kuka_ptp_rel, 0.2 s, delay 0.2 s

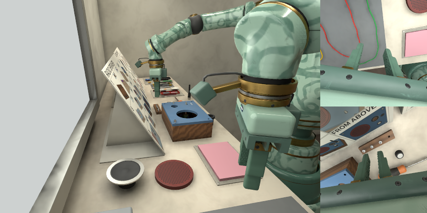R joints 91 31 -104 79 114 -87 82, 544 -187 887, -1 1 -100, -14 -99 -1, 18. L joints 100 76 -107 113 112 -91 48, 409 391 935, 1 0 -100, -27 -96 0, 44. Torso joints 337. Base. Camera 556 629 1145, -3 -93 -37, -100 4 -3

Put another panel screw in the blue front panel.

R: PTP_REL {A1 -0.87, A2 0.48, A3 0.26, A4 0.08, A5 -1.04, A6 0.97, A7 -1.94}
L: PTP_REL {A1 0.06, A2 -0.03, A3 0.00, A4 0.16, A5 -0.01, A6 -0.10, A7 0.22}
